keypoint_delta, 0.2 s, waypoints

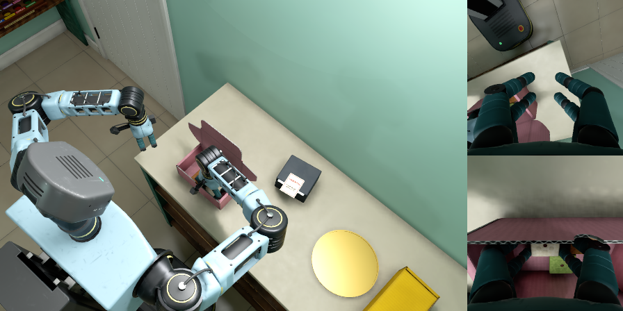R -67 1248 524, 0 100 0, -74 0 67, 44, tips 18 -30 131, 19 30 131, -19 30 131, -19 -30 131. L -286 1121 643, 1 100 -1, -37 1 93, 29, tips 19 22 131, 19 -23 131, -19 -23 131, -19 23 131. Base. Camera 1270, 0 89 46, 100 -1 0

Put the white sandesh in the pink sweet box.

R500503500490500510512500490t500502500i500496500m500496499r500504500 L500500500499500504502500496t500500500i500500500m500501499r500500500
